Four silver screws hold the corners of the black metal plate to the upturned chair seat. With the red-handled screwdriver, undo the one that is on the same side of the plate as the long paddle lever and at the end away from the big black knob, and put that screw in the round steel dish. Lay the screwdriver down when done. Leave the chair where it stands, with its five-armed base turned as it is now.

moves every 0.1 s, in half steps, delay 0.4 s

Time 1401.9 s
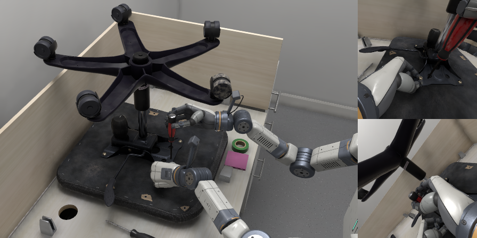C539 R502697486420500440440500580016t515531624i520562625m504562625r488562621l472560609e610736488 L497740480505571570600500493000t515462624i516445625m506456567r490458560l479460554e554707385

L500500500
hold
hold
L500494490
L498486475
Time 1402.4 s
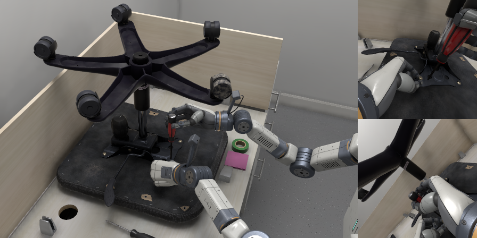C539 R502697486420500440440500580016t515531624i520562625m504562625r488562621l472560609e610736488 L497738479505571570600500493000t515462624i516445625m506456568r490458560l478460555e554707384

L494478455500498500500
L491472442
L487476429498494500500
L482482423496490499500t501498499e496486439
L481486419494488499500
L479486419494488501500
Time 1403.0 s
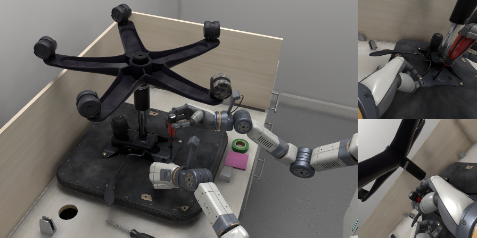C539 R502697486420500440440500580016t515531624i520562625m504562625r488562621l472560609e610736488 L497735472504571570600500494000t515462624i516445625m506456568r490458560l478460555e553707379

L479488419494486501500
L478490421494486499500
L476492420494486499500
L474492420494484499500e507484456
L474494420492482498500
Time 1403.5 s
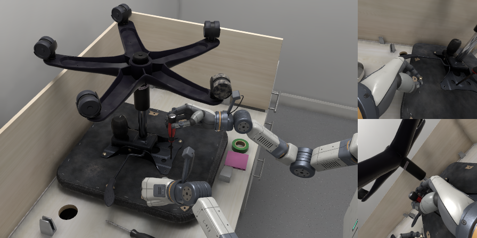C539 R502697486420500440440500580016t515531624i520562625m504562625r488562621l472560609e610736488 L491730451497574567600500504000t515463623i516445625m506456568r490458560l478460555e552704363

L472496421492484498500
L470500421490482498500
L470502421490480498500
L470502421490480498500
L470502423493482496500
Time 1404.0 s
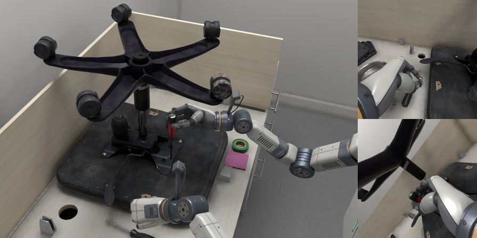C539 R502697486420500440440500580016t515531624i520562625m504562625r488562621l472560609e610737488 L483728430488578562598500519000t515463623i516445625m506456568r490458560l478460555e554701350

L470502423493482496500e504486484
L470504423490480498500e506486485
L470510423490480498500e502492492
L469518426491480496500e500500500
L469524433493482496500e500500502
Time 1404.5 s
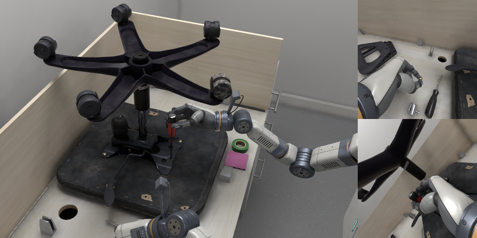C539 R502697486420500440440500580016t515531624i520562625m504562625r488562621l472560609e610736488 L474729408481583553593499536000t515463623i516445625m506456568r490458560l478460555e556699344

L471528441495484497500
L476524455494488499500
L485520470496492499500
L492510484498494500500
hold
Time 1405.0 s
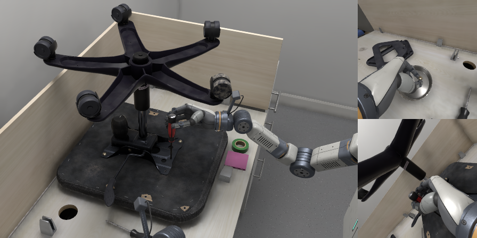C539 R502697486420500440440500580016t515531624i520562625m504562625r488562621l472560609e610736488 L465733388475587542586500551000t515463623i516445625m506456568r490458560l478460555e556698342

L500500500
L500500500
hold
L497506503498500500500
L491516512497500497500
Rt501516495i500491497m500498499r500495498 L487528518495500495500
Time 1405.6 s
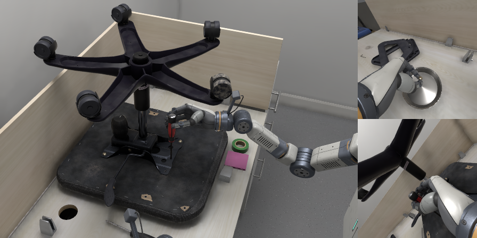C539 R502697486420500440440500580016t515531624i520562625m504562625r488562621l472560609e610736488 L462737382473588539583500556000t515463623i516445625m506456568r490458560l478460555e556698344

L485534519493500494500
L488540514493500496500
L494544509495500497500
L499540504497500497500
L500530502496500499500
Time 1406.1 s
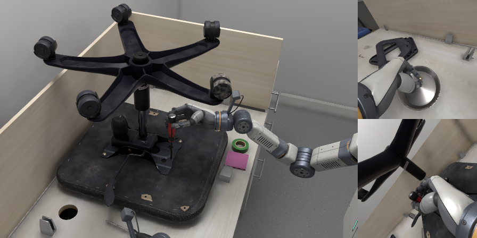C539 R502697486420500440440500580016t515531624i521562625m504562624r488561621l472560609e610736488 L460742385476590536583500556000t515463623i516445625m506456568r490458560l478460555e553699351

L500516500
hold
hold
L500500500
hold
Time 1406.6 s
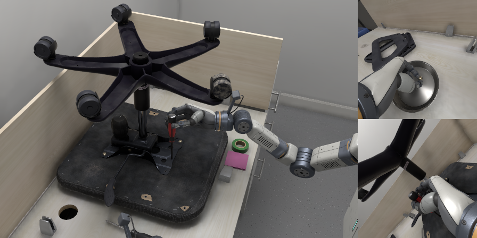C539 R502697486420500440440500580016t515531624i521562625m504562624r488561621l472560609e610736488 L459751386478592532583501556000t515463623i516445625m506456568r490458560l478460555e553702356

L500502500
L500506500
L500510500
L500510500
Rt499516495m500498500r500496498 L500508500
L500510500
L500498500
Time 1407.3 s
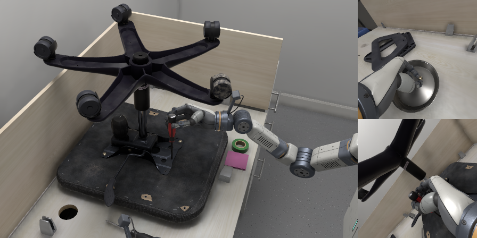C539 R502697486420500440440500580016t515531624i521562625m504562624r488561621l472560609e610736488 L459752386478592532583500556000t515463623i516445625m506456568r490458560l478460555e553703356

hold
Rr501497499
L500500500
hold
hold
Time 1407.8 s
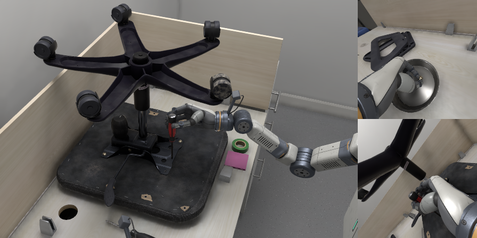C539 R502697486420500440440500580016t515531624i521562625m504562625r487561620l472560609e610736488 L459753386478592532583500556000t516462623i516445625m506456568r490458560l478460555e553703356

Lt499499500
Lt500499500i500501500
Lt500502500i500498500
Lt500504500i499496500
Lt500509500i499490500m500500501r500500501l500500501
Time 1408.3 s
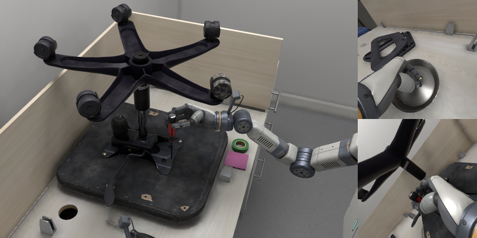C539 R502697486420500440440500580016t514531624i521562625m504562625r488562621l472560609e610736488 L459753386478592532583501556000t516463623i516445625m506456568r490458560l478460555e553703356

Lt500513500i499485500m500500502r500500502l500500502
Lt499512500m500501503
Lt499507501m500501504r500500502l500500502
Lr500500502l500500502
Lt500502501m500500502
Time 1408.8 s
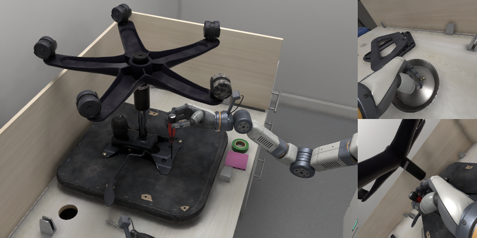C539 R502697486420500440440500580016t514531624i521562625m504562625r488562621l472560609e610736488 L459753386478592532583501556006t516468624i516439625m506456568r490459561l478460555e553703356

Lm500499502r500500502
Lt500502500
Lt499502500r500501501l501501501
Rm501497498 Lr500501501
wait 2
L500494500
L500476498
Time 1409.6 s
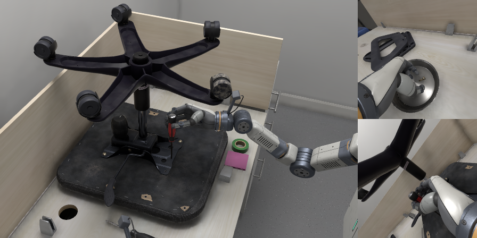C539 R502697486420500440440500580016t514531624i521562625m504562624r488562621l472560609e610736488 L459752386478592532583500556020t515478624i515428625m507457574r490460566l479461559e553703356

L503456495
L506442491502500500500t500499500
L511438488506500501500
L519440480507500504500
L524448477509500506500
L523458481507500504500
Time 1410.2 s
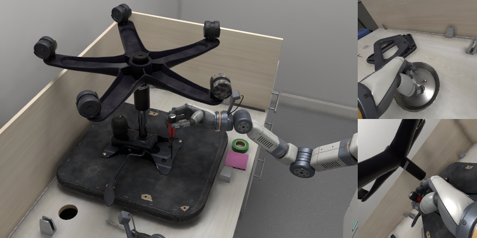C539 R502697486420500440440500580016t514531624i521562625m505562624r488562621l472560609e610736488 L460745385477592533583500556021t515479624i515428625m507457574r490460566l479461559e553700353

L516472485505500503500
L508486494
hold
L500502500
hold
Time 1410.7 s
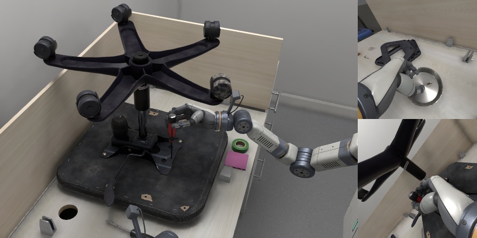C539 R502697486420500440440500580016t514531624i521562625m505562624r488562621l472560609e610736488 L465732381474589538583500556020t515478624i515428625m507457574r490460566l479461559e557698341

hold
R517500490504496501500 L515494489502498500500
R538502478510490502500t502522493i500488496m500496499 L530488477502494500500
R560502465515486506500t502524492i500487496m500495499 L546482464501490502500e532486446
R571502455521482507500t502524491i500486495m500494498 L555478460503490503500e539484440
R570504449525476508500t501524491l500499500 L560476455504488501500
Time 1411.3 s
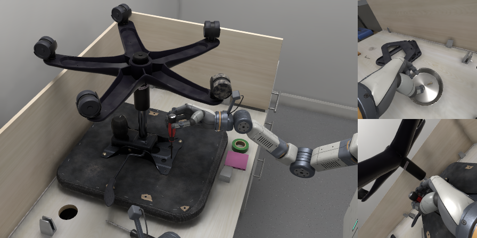C539 R503697485421500439439499579016t514531624i521562625m505562624r488562621l472560609e611737488 L466731380473588539582500557020t515478624i515428625m507457574r490460566l479461559e558698339

R560506449527474509500i499485495 L558478455502488500500
R540510452527474509500 L558478455501488502500
R528510453527474509500 L560478455503490503500
R521510456527474509500 L558478457504490501500
R517510455527474509500 L556480458502490500500
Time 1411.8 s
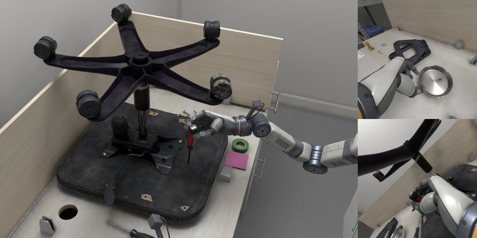C539 R518699474431508428428483567015t515532624i522562625m504562625r488562621l472559609e623739495 L479726370468587538577500564020t515478624i515428625m507457574r490460566l479461559e566695327

R517512455527474509500 L545482466502490500500
R517512455527474509500 L533488475502494500500
R517512457527474509500 L517496488
R517512455527476509500 L505498495
R518512453527476509500 L500500500500498500500
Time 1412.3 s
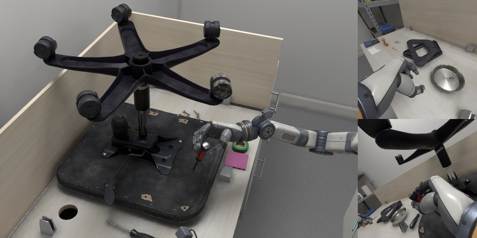C539 R526703459451525417416462539015t515531624i522561625m504562625r488562621l472559609e629728509 L494720357462585536569500572020t515478624i515428625m507457574r490460566l479461559e581690313

R518510451527474509500 L498500500
R518510453527474509500
R518512453527474509500
R515516456527474509500
R510518459527474509500
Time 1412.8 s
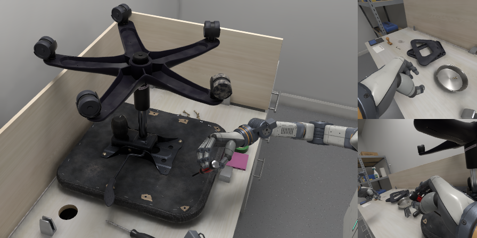C539 R531706448466541415414450511015t515531624i522561625m504562625r488562621l472559609e626724511 L497719355461585536568500574020t515478624i515428625m507457574r490460566l479461559e584689311

R506522460527474509500
R503522462527476509500
R503524464527476509500
R502524466527476509500
R503526464527474509500
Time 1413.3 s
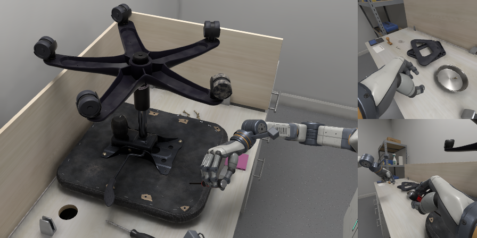C539 R535711437482560422419446477015t515531624i522561625m504562625r488562621l472559609e619723509 L496719355461585536568500574020t515478624i515428625m507457574r490460566l479461559e583689311

R503526462527474509500
R503524464527476509500
R503524464527476509500
R503526462527476509500
R505526462525476508500
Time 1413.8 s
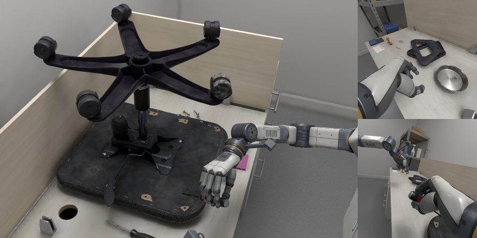C539 R536719427494577436433450446015t515531624i522561625m504562625r488562621l472559609e608720504 L496719355461585536568500574020t515478624i515428625m507457574r490460566l479461559e583689311

R505524464525476508500
R505526462527474509500
R503534462526474511500
R503544464526476511500
R499564469523478508500
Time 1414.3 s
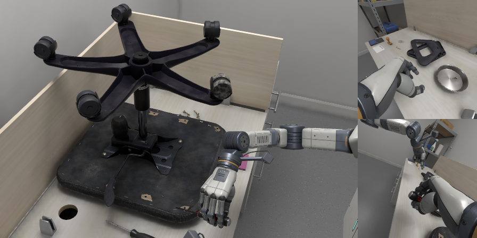C539 R538727417501591458454463419015t515531624i522561625m504562625r488562621l472559609e596715495 L497719355461585536568500574020t515478624i515428625m507457574r490460566l479461559e583689311

R497576477519482507500
R497568485514488503500
R498546491509492504500
R499524496
hold
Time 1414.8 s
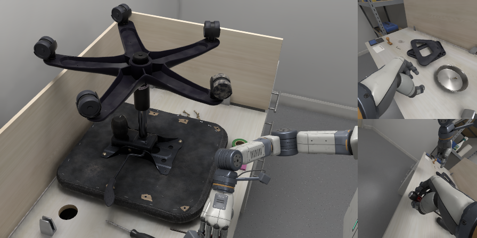C539 R538742409501598480475481405015t515531624i522561625m504562625r488562621l472559609e589714484 L496719355461585536568500574020t515478624i515428625m507457574r490460566l479461559e583689311

hold
hold
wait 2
R500498500
Rt502524491
hold
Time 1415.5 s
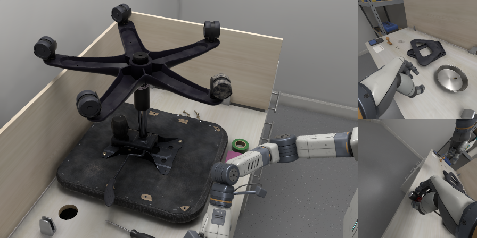C539 R537748408500599484479484404015t515531624i522561625m504562625r488562621l472559609e589716482 L496719355461585536568500574020t515478624i515428625m507457574r490460566l479461559e583689311

hold
R498502500
R498506500
R498510500
R498512501
R498512501
R498512500
R498512500
R500512500
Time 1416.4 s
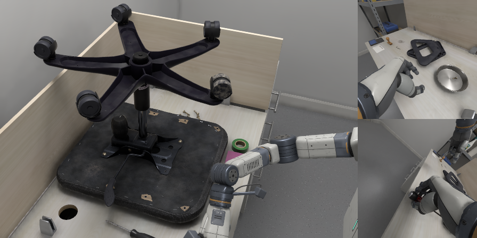C539 R537749408500599484479484404015t515531624i522561625m504562625r488562621l472559609e589716482 L496719355461585536568500574020t515478624i515428625m507457574r490460566l479461559e583689311

R500510500
R500510500
R500510500
R500512500i498485494
R500512500
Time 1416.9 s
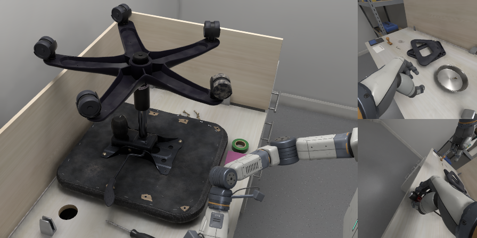C539 R537753408500599484479484404015t515531624i522561625m504562625r488562621l472559609e590718481 L496719355461585536568500574020t515478624i515428625m507457574r490460566l479461559e583689311

R500512500
R500510500
R500500500
hold
hold
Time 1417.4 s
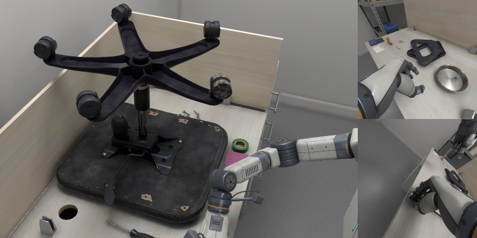C539 R537756408500599484479484404015t515531624i520561625m504561625r488562621l472559609e590719481 L496719355461585536568500574020t515478624i515428625m507457574r490460566l479461559e583689311

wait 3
Rt501517494i500489496m500496498r500498499
Rt500505499i500497499m500499500r500499500
Rt500499500i500501500m500501500r500501500l500501500
Rt500497500i500503500m500503500r500504500l500504500
Rt500494500i500505500m500505500r500505500l500507500
Rt500481500i500517500m500516500r500518501l500521500
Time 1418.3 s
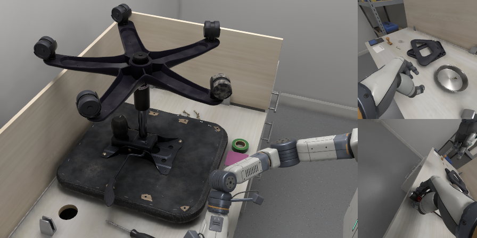C539 R536756408500599484479484404015t515532624i520562625m504561625r488561620l472559609e590719481 L497719355461585536568500574020t515478624i515428625m507457574r490460566l479461559e583689311

Rt500468499i500525500m500521501r500524501l500527500
Rt500467498i500520500l500523499
Rt499472497i501510500m500512500r500511500l501512498
Rt500480497
Rt501489498
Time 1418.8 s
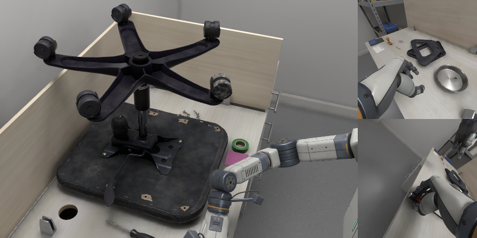C539 R536755408500599484479484404036t516522624i520574625m504573625r487574622l472573610e590719480 L497719355461585536568500574020t515478624i515428625m507457574r490460566l479461559e583689311

hold
Rt501498500m500501500
Rt500501500
Rt500503501
Rt500506501
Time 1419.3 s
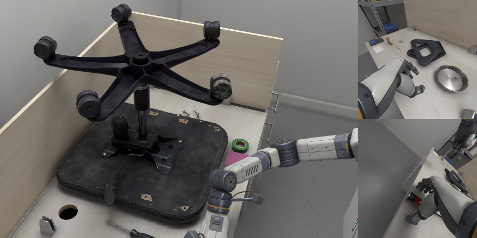C539 R536755408500599484479484403083t515491622i521589626m504589625r487589622l473590609e590718480 L497719355461585536568500574020t515478624i515428625m507457574r490460566l479461559e583689311

R501504502t500509501
R500502500t500509501
R500496500t500507500
R501480502t499505500
R502460507t499503501
R509440515496500501500
R514430526489500502500t500502501
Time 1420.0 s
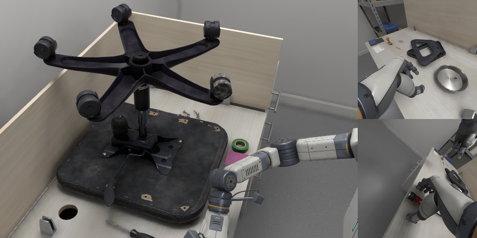C539 R536755408500599485479485403076t516498623i521589626m504589625r487589622l473590609e590718481 L497719355461585536568500574020t515478624i515428625m507457574r490460566l479461559e583689311

R523430539483500502500
R528434546479500503500
R530440546476500504500
R528446544476500504500
R522458534483500502500
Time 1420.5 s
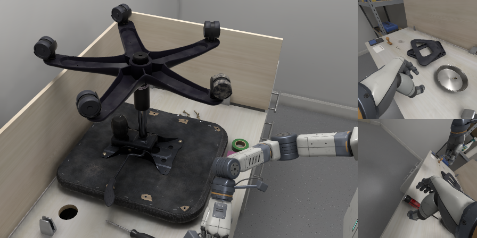C539 R539741412499598479479479404070t515504624i521589626m504589625r487589622l473590609e592715488 L496719355461585536568500573020t515478624i515428625m507457574r490460566l479461559e583689311

R515472524489500502500
R507486512494500501500
hold
hold
hold
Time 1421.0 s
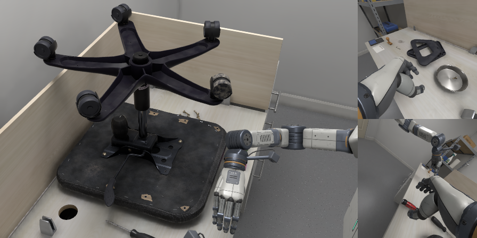C539 R546728422495592462480462410070t515504624i521589626m504589625r487589622l473590609e600717498 L497719355461585536568500574020t515478624i515428625m507457574r490460566l479461559e584689311

hold
hold
R500502498
hold
hold
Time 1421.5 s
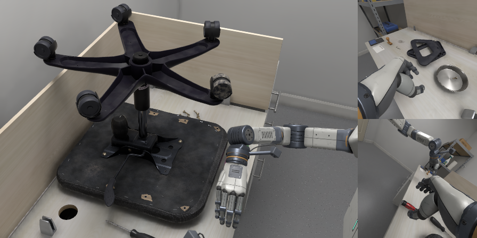C539 R547726423494591459480459411070t515504624i521589626m504589625r487589622l473590609e601718499 L497719355461585536568500574020t515478624i515428625m507457574r490460566l479461559e583689311

hold
hold
hold
hold
hold
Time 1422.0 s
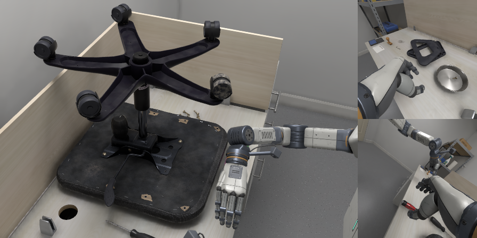C539 R547726423494591460480459411070t515504624i521589626m504589625r487589622l473590609e601718499 L496719355461585536568500574020t515478624i515428625m507457574r490460566l479461559e583689311

done
